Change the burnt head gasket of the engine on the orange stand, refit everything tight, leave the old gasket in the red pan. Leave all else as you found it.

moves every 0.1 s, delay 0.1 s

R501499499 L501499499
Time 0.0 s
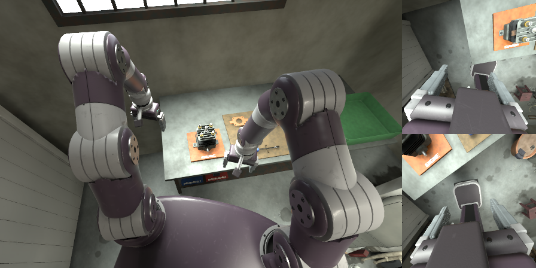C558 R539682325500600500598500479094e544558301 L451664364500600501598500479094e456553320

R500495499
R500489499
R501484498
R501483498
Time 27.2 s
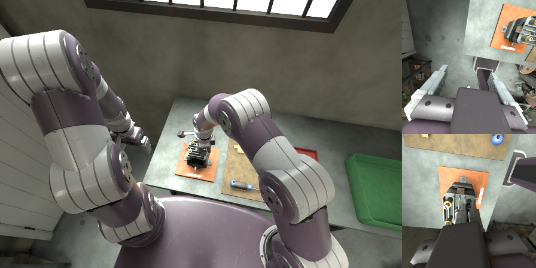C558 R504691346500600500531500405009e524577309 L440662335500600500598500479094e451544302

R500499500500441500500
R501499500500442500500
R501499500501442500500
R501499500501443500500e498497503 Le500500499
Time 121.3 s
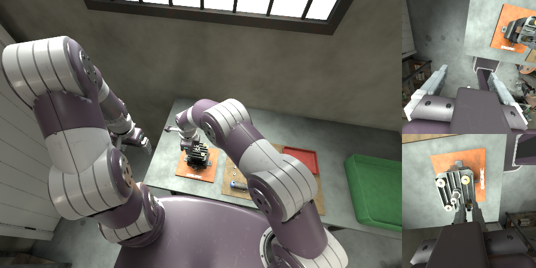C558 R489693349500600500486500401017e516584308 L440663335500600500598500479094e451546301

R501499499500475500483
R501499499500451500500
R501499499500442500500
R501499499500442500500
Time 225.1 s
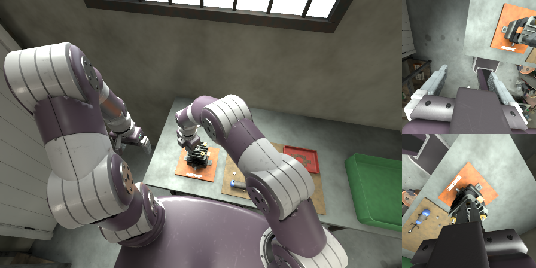C558 R489691349500600500449500586009e516582309 L440663336500600500598500479094e452547300

R499500500500560500500
R499500500500560500500
R499500500501560501500
R499500500501560501500
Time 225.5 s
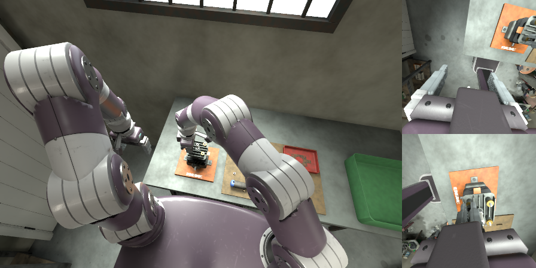C558 R489691349500600500535500594009e516582309 L440663336500600500598500479094e452547300

R499500500500560501500
R499500500500560501500
R499500500500560501500
R499500500500560501500
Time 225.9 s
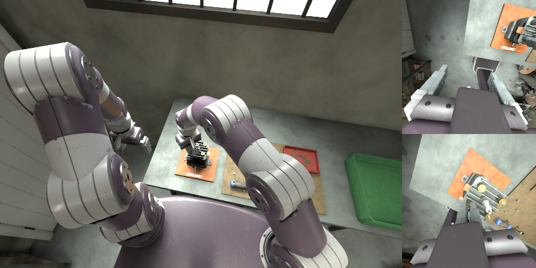C558 R489691349500600500595500532009e516582309 L440663336500600500598500479094e452547300

R500500500501560501500
R500500500501559500500
R500500500500560500500
R500500500501560501500
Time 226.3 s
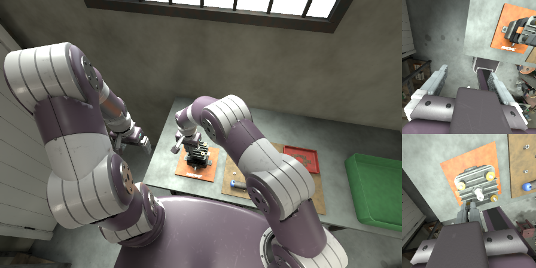C558 R489691349501600499578499437009e516582309 L440663336500600500598500479094e452547300

R500500500501559501500
R500500500500560501500
R500500500500559500500
R500500500501559500500
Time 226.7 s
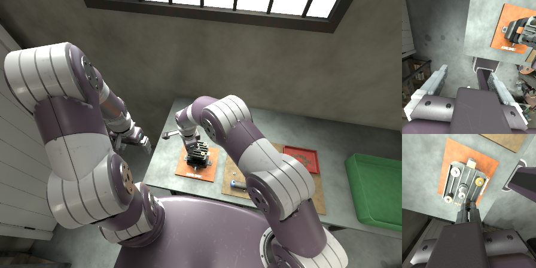C558 R489691349500600499511499401009e516582309 L440663336500600500598500479094e452547300

R500499500501559500500
R500499500501555500500
R500499500501536500500
hold
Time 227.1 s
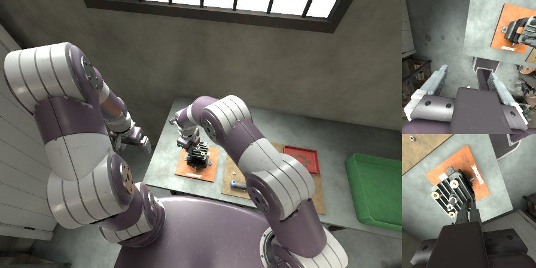C558 R489691349500600499435500424009e516582309 L440663336500600500598500479094e452547300

hold
hold
R500499500501476500510
R500499500501451500508
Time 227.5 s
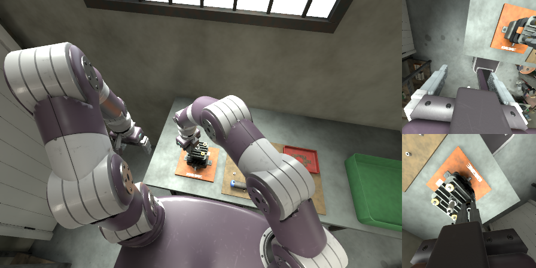C558 R489691349500600500435500424009e516582309 L440663336500600500598500479094e452547300

R500499499500442500500
R501499498500441500500
R502499499500442500500
R501499499500442500500
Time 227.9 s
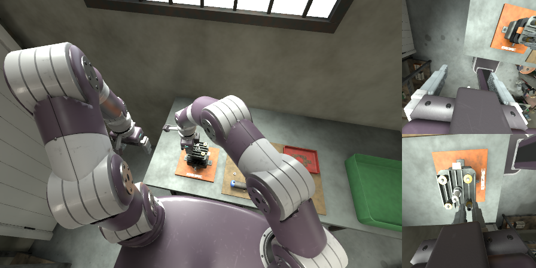C558 R489691349500600500515500401017e516582309 L440663336500600500598500479094e452547300

R501499499500442500500
R501500499500442500500
R501500499500442500500
R501499499500442500500
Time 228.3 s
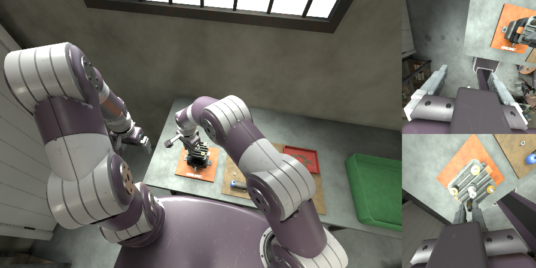C558 R489691349500600500585500447017e516582309 L440663336500600500598500479094e452547300

R501498498500442500500
R500499498500442500500
R500499499500442500500
R501499499500442500500
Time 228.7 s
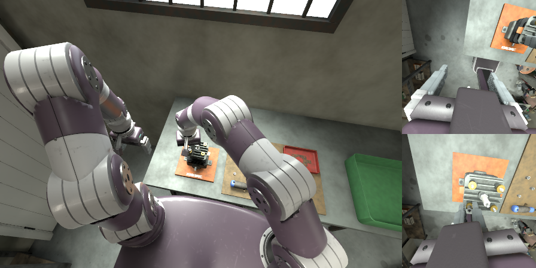C558 R489691349500600500595500531017e516582309 L440663336500600500598500479094e452547300

R501499499500442500500
R501499499500441500500
R501499499500442500500
R501499499501442500500
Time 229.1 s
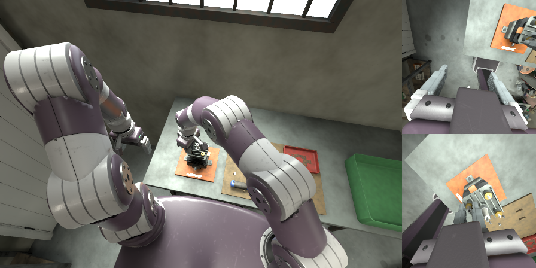C558 R489691349500600500537501593017e516582309 L440663336500600500598500479094e452547300

R501499499501442500500
R500499499500442500500
R500499499500442500500
R501499499501441500500
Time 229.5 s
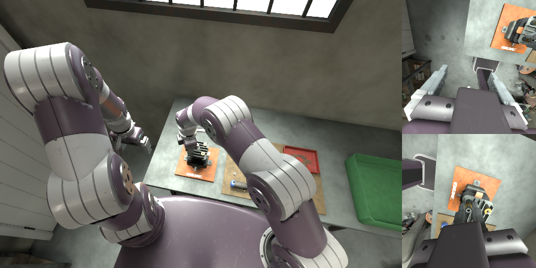C558 R489691349500600499453500588017e516582309 L440663336500600500598500479094e452547300

R501499498501442500500
R501499498500446500500
R501499499500466500500
hold
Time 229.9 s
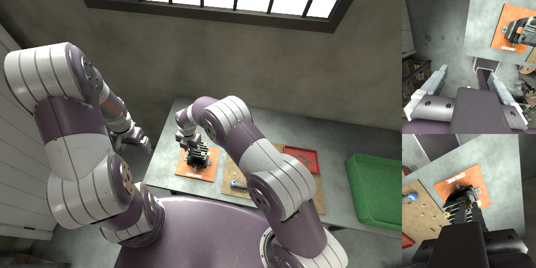C558 R489691349500600500404500527017e516582309 L440663336500600500598500479094e452547300

hold
hold
R501499499500524500483
R501499499500548500500
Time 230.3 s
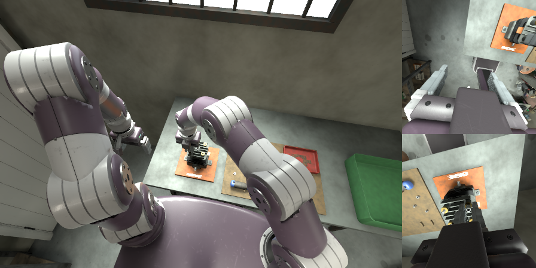C558 R489691349500600500404500527015e516582309 L440663336500600500598500479094e452547300

R499499499500558500500
R499499499500559500500
R499499499500559500500
R499499500501558500500
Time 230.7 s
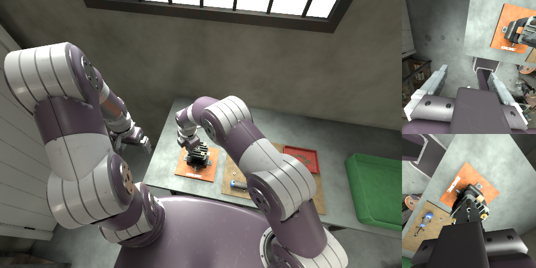C558 R489691349500600500457501590009e516582309 L440663336500600500598500479094e451547300

R499499500501558500500
R499499500500558501500
R499499500500559501500
R499499500501559501500
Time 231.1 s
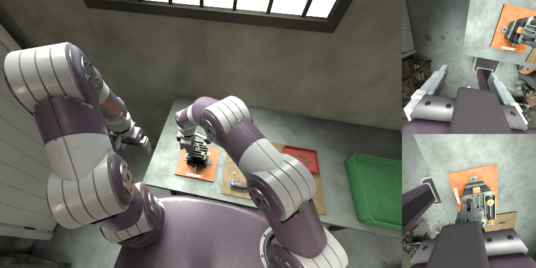C558 R489691349500600500541500591009e516583309 L440663336500600500598500479094e452547300

R499499501501559501500
R499499501500558500500
R499499501500558501500
R499499501501559501500
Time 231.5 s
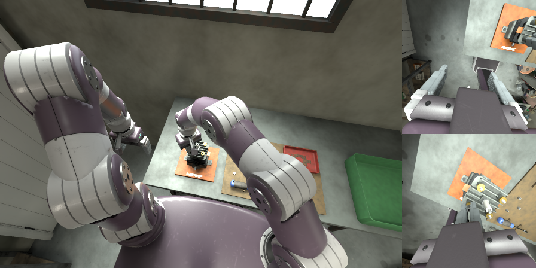C558 R489691349501600499596500527009e516583309 L440663336500600500598500479094e452547300

R499499501501559500500e498497502 Le500500499
R500499501501559500500
R500499501501559500500
R500499501501558500500
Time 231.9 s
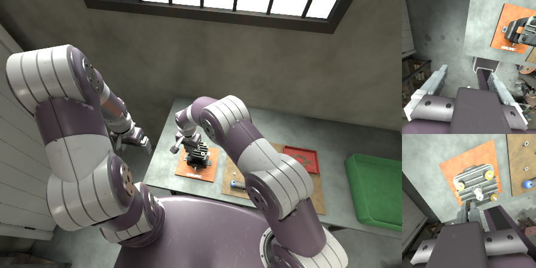C558 R489692349501600499583499444009e515583310 L440664336500600500598500479094e452548300

R500499501501558500500
R500499501501559500500
R500499500501559500500
R500499500501558500500
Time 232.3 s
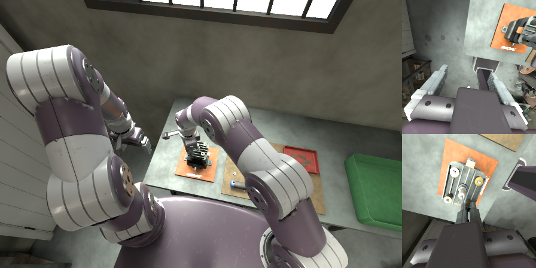C558 R489692349500600499510499400009e516583309 L440663336500600500598500479094e452548300

R500499500501558500500
R500499500501555500500
R500499500501534500500
R500499500501512500500
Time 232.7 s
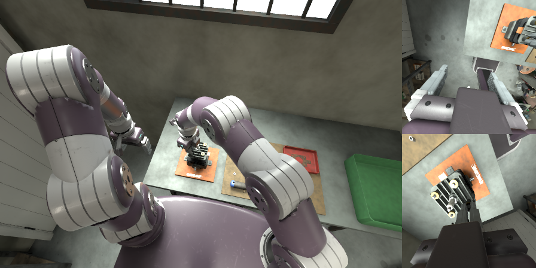C558 R489692349500600499435500424009e516583309 L440663336500600500598500479094e452548300

hold
hold
R501499499500500500500
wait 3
R500499499500476500510
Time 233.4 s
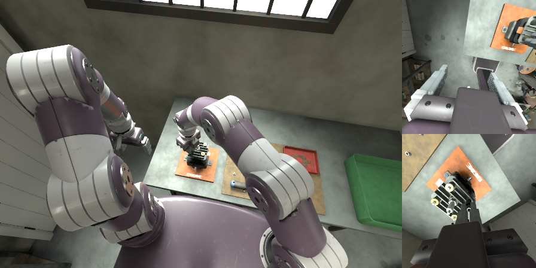C558 R489692349500600500432500427009e516583309 L440663336500600500598500479094e452548300

R500499499500452500508
R501499499500442500500
R501499499500442500500
R501499499500442500500
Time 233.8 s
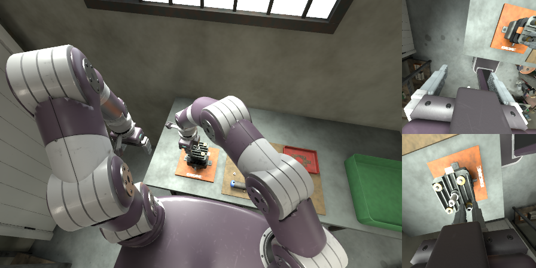C558 R489692349501600500492500400017e516583309 L440663336500600500598500479094e452548299

R501499499500441501500
R501499499500442501500
R501500499500442500500
R501500498500442500500
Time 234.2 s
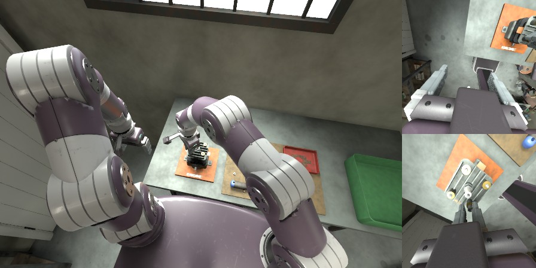C558 R489692349500600500571500430017e516583309 L440663336500600500598500479094e452548299

R501499498500442500500
R501499499500441500500
R501499499500441500500
R501499499500442500500
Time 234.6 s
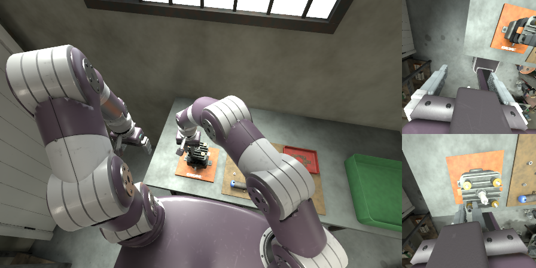C558 R489692349500600500600500510017e516583309 L440663336500600500598500479094e452548300

R500499498501442500500
R500499498501442500500
R501499499500441500500
R501499499500442499500
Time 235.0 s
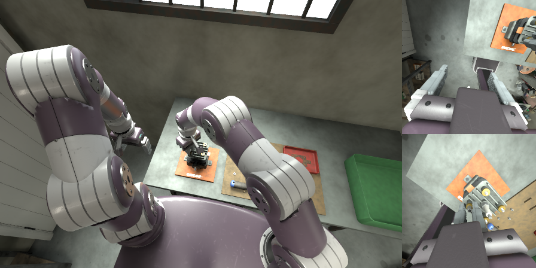C558 R489692349500600500556500583017e516583309 L440663336500600500598500479094e452548299

R501499499500442500500
R501499498500442500500
R501499499501442500500
R501499499501442500500
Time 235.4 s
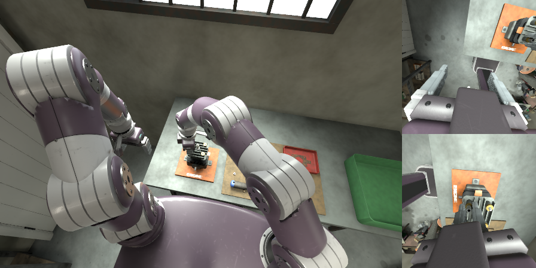C558 R489692349500600500473500596017e516583309 L440663336500600500598500479094e452548299

R501499499500442500500
R501499499500441500500
R501499499500445500500
R501499498500466500500
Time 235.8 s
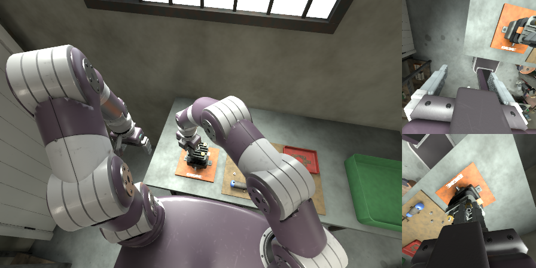C558 R489692349500600500409500541017e516583309 L440663336500600500598500479094e452548299

hold
hold
hold
R500499499500524500483
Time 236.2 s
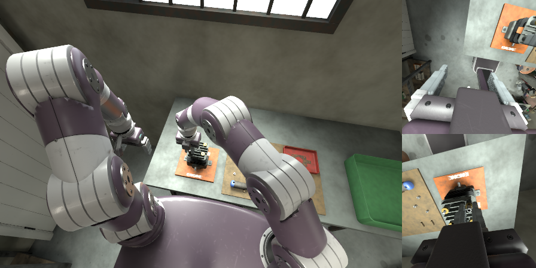C558 R489692349500600500403500523017e516583309 L440663336500600500598500479094e452548300

R500499499500548500500
R501499499501558500500
R500499500501559500500
R500499499500558500500
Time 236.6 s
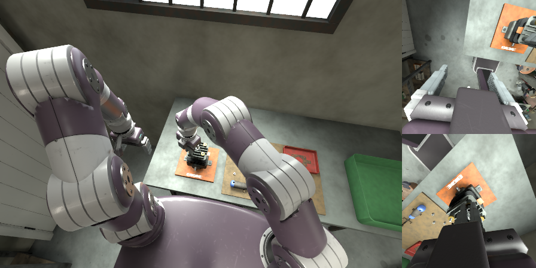C558 R489692349500600500448500585009e516583309 L440663336500600500598500479094e452548300

R500499499500558501500
R500499499500558501500
R500499499500558500500
R500499499500559500500
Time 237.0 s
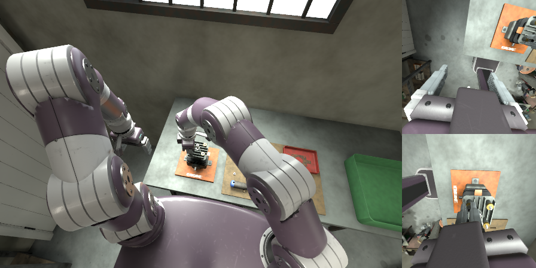C558 R489692349500600500531500595009e516583309 L440663336500600500598500479094e452548300

R500499499500558501500
R500499499500558501500
R500499499500558501500
R500499499500558500500
